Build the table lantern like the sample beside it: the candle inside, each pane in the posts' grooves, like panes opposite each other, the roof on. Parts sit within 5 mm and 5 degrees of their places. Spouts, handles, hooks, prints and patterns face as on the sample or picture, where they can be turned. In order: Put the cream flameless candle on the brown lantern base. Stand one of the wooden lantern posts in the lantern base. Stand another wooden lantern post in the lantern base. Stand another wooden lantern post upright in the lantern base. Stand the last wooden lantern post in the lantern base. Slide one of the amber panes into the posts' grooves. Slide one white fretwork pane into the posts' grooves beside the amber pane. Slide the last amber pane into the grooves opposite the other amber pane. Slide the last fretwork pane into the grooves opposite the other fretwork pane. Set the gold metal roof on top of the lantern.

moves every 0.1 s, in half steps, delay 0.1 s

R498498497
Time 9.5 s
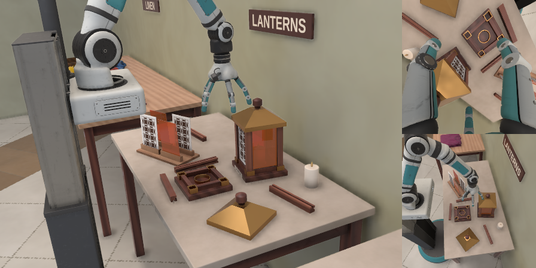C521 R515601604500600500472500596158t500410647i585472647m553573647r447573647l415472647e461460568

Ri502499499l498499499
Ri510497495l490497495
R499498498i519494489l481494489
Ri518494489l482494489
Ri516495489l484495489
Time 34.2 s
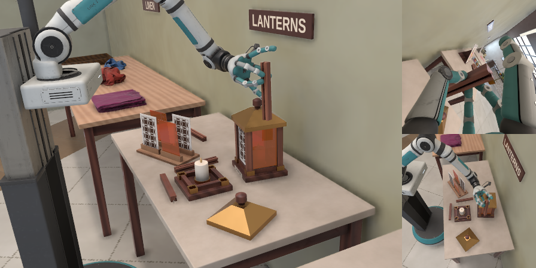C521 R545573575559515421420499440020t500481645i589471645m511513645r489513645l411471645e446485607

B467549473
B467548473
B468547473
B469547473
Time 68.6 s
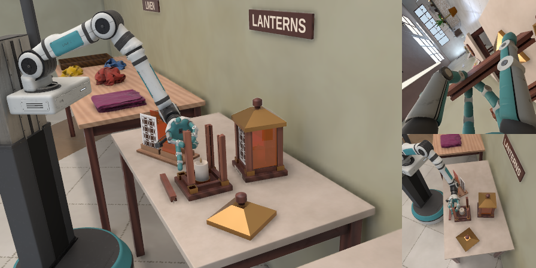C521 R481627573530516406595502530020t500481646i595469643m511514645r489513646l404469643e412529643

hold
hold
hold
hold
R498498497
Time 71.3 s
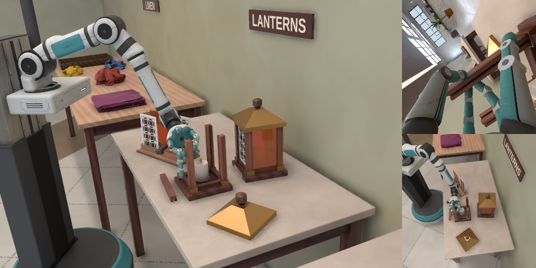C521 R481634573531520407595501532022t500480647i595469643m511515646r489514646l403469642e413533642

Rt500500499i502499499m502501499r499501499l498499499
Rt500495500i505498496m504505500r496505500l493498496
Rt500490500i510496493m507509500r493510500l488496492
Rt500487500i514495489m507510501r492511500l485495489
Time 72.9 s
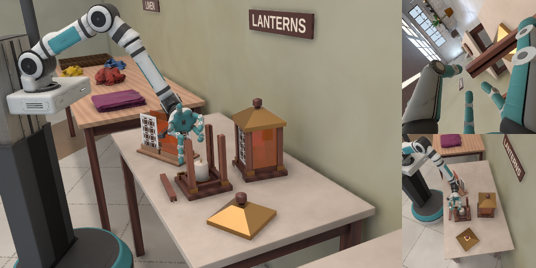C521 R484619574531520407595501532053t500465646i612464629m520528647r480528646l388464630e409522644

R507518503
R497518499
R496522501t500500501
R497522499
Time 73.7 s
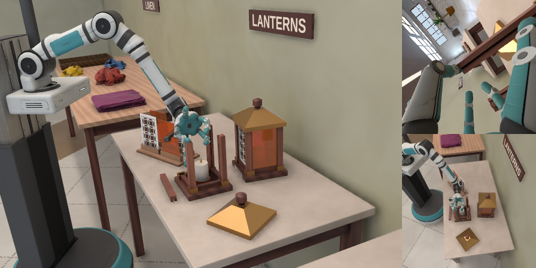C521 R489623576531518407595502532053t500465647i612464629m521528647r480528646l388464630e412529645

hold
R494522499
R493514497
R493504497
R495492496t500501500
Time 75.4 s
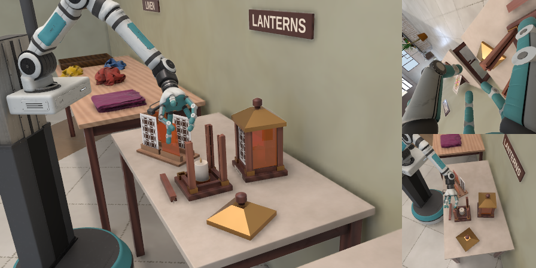C521 R476609573523563426595500530053t500466647i612464629m521528647r480528646l388464630e391499641

R467510483538502510500
R469516482538502510500
R471518481537502512500
R472520483537500512500
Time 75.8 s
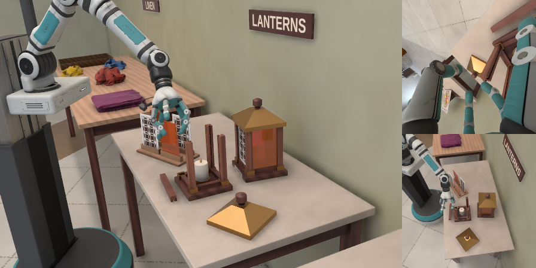C521 R470612570518581444596499529053t500466647i612464629m521528647r480528646l388464630e386497636

R473522485537500512500
R476526485539502512500
R478526486539502512500
R479528487537500512500
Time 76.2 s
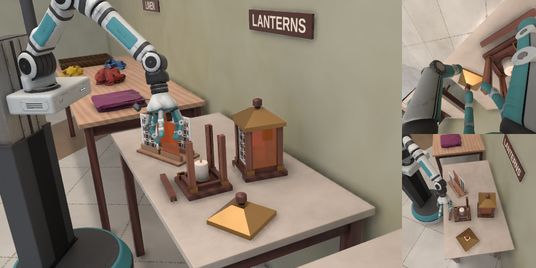C521 R464617567509594468596500528053t500465647i612464629m521528647r480528646l388464630e386500628

R481530489536500510500
R484532491537500509500
R487536494536500510500
R488552496528502510500
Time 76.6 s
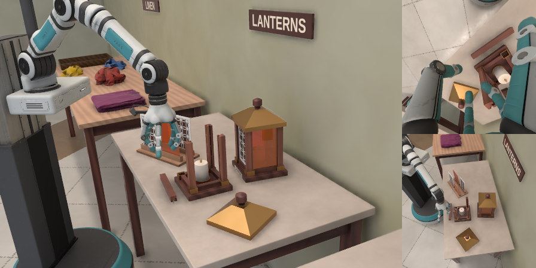C521 R460624565501600496596500527053t500465647i612464629m521528647r480528646l388464630e389510618

R491572501519502507500
R498590511511500502500
R507600522
R514604524
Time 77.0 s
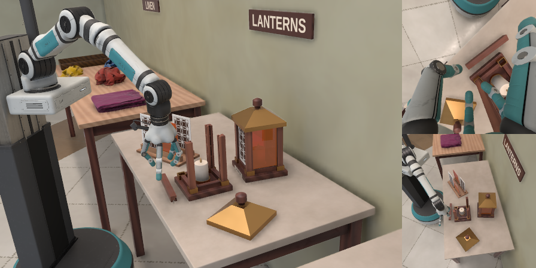C521 R459637565495599515596501527053t500465647i612464629m521528647r480528646l388464630e394524610

R516602523
R511588517
R504566509
R501534504
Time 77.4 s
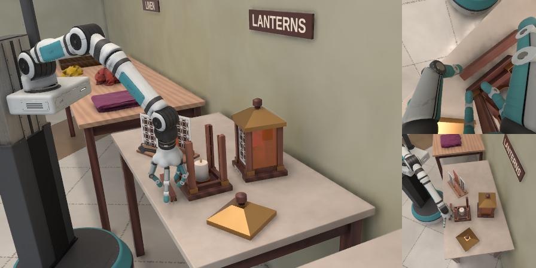C521 R462662570495599516596501527053t500465647i612464629m521528647r480528646l388464630e400538609

hold
R498498501
hold
hold
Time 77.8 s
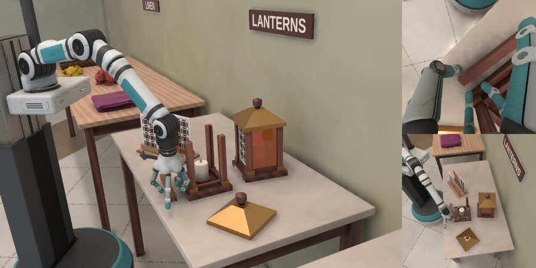C521 R462667571495599516596500527053t500465647i612464629m521528647r480528646l388464630e401541609

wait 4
R501514502t500504500m497497500r501498501
R501530502499498498500t500508500m495494500r503495501
R499532503t500510500m493492500r505492500
R499524503t500511500m493491500r507491500
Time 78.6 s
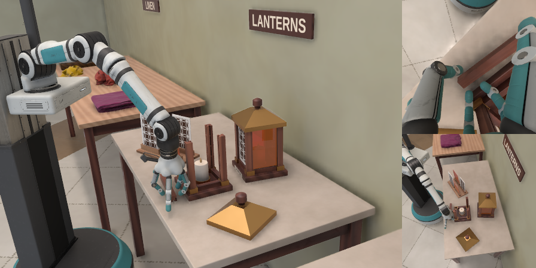C521 R463670571496599515596500527048t500469647i612464629m518525647r481526647l388464630e401544608

R500512500t500511500m493490500r507490500
Rt500506500m496494500r507490500
Rt500506499m496494499r504495499
R497498502t500505498m497495498r502497498
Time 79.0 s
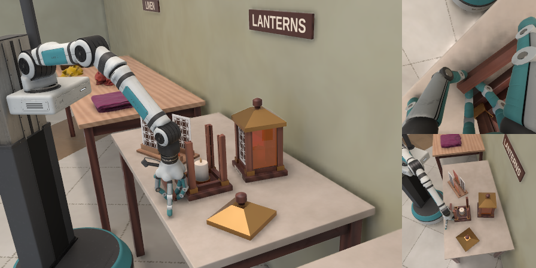C521 R463674571496599515596500528024t500481647i612464629m511516648r488516648l388464630e402547608

Rt500514493i496501503m493490494r505492494l504501503
Rt500520487i494502505m490484489r509486490l506502505
Rt500522486i494502505m490482488r509485490l506502505
Rt500522486i494502505r507484491l506502505
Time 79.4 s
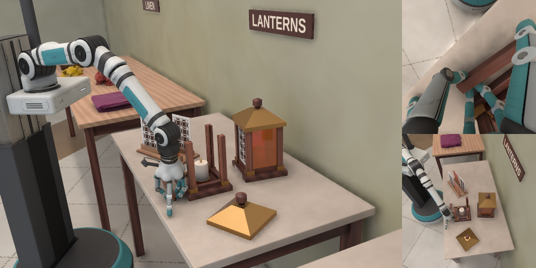C521 R463674571496599515596500528019t500482647i609465632m508515647r492515646l391465632e402546608

Ri494502505m494481489r505484492l506502505
Rt500521487i494502504r504484492l506502504
R498496501i494502504l506502504
R498482501i493502504m495481489r503483492l506502504
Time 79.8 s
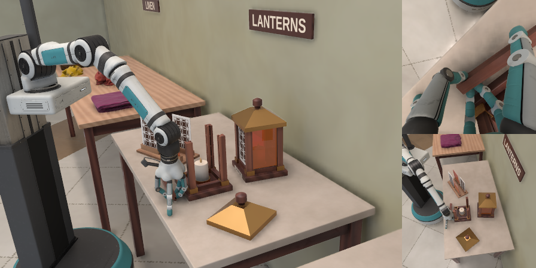C521 R463674571496599515596500528018t500483646i602467638m507515646r493515645l396466637e402546608

R498464501i493502504m495480489l507502504
R498452501498504487500i493502504l507502504
R497448502497508473500i494502503m495480489r502483492l507502504
R495446503492510467500i495502503m496480489l506502503
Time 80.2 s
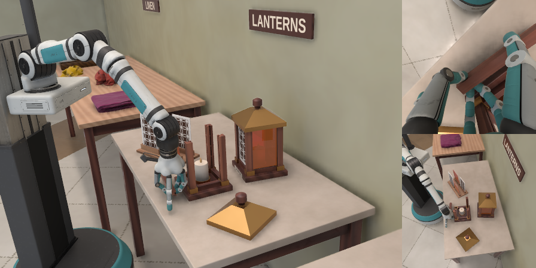C521 R463668571500599514596496527018t500482647i594469642m508515646r493514645l404469641e400539609

R496448505488510467500t500522486r501483492l505502503
R496448508483510471500
R498448511478510474500
R499448517473508477500m497480489r500483492
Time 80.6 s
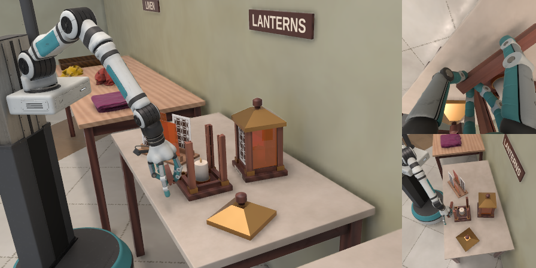C521 R463658572522597506595477521018t500482647i590471645m508514646r493514645l409471644e393521612

R500450522471506481500
R501452526469506482500
R503454529467504483500m498480489r499483493
R502456532466502485500
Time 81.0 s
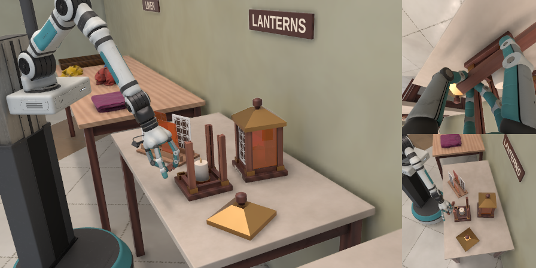C521 R464646576539590481591466523018t500482647i590471645m508514646r493514645l411471645e389507621

R503458534466502485500
R503460534467502486500t500523485r497483493
R503462534466502489500
R504464531463502491500
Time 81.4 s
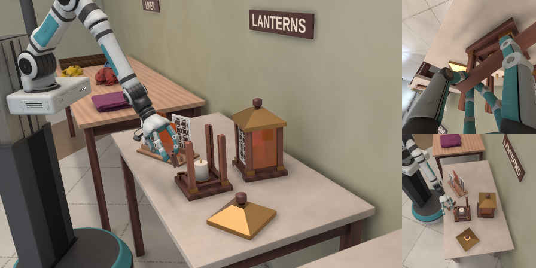C521 R465636582548578459588463531017t500481647i590471645m509513646r492513645l411471645e388500632

R504464531462502494500m499481490
R504466531463502498500
R504468531463504498500t501524485m500481491r496484494
R506470530464506500500
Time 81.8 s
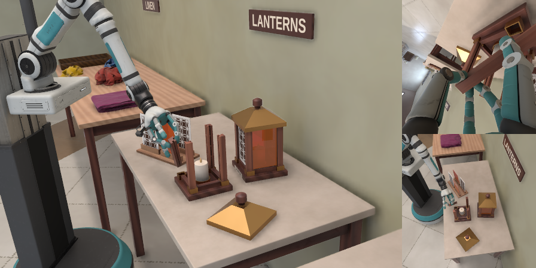C521 R466628589550561438587469539018t500481647i589471645m509513646r492513645l411471645e391499641

R504470528462506501500
R504470528462506501500
R507472529463508503500
R507476529465512504500m501480491r495484494
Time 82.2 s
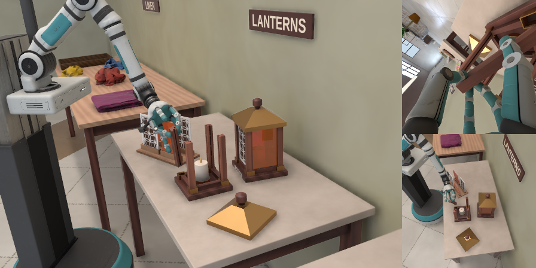C521 R468621595547541422588481543018t500481647i590471645m509513646r491513646l411471645e396503650

R507484529466512503500
R507500524469512504500
R507516517473514506500
R504526509483510504500
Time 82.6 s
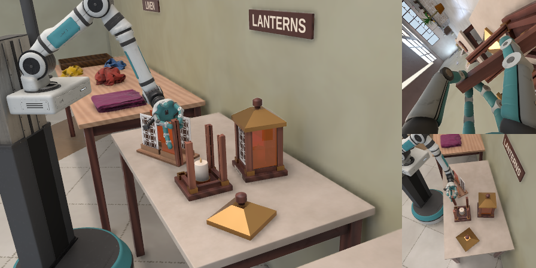C521 R469617600539524411592494539018t500481647i590471645m509513646r490513646l411471645e404511658

R499526503
R496516498t501525484r496484494
hold
hold
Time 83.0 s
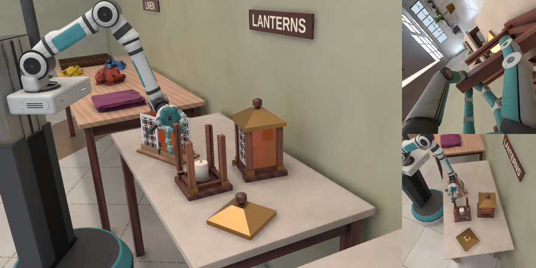C521 R470623602534515407594500534019t500481647i590471645m509513646r490513646l411471645e409519660

hold
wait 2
R496498498m502480491
hold
R498498497
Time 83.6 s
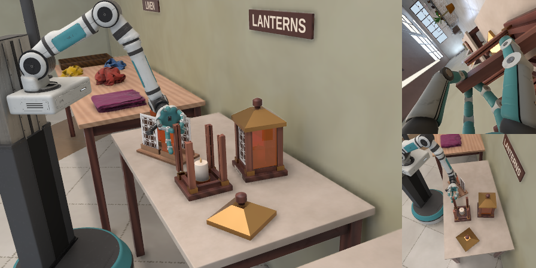C521 R470623602534515407594500534019t500481647i590471645m509513647r489513646l411471645e409519660

hold
hold
R498500501496500498500
R500502500492502496500
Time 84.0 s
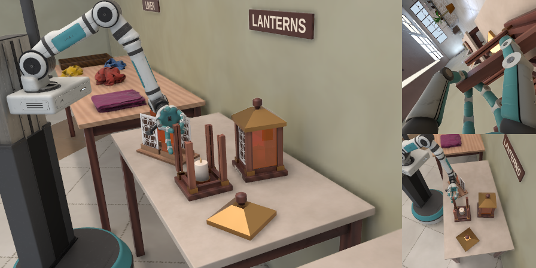C521 R470623602534515407594500534019t500481647i590471645m510513647r489513646l411471645e409519660

R500504500491504494500
R500502500491504494500
R500502500
hold
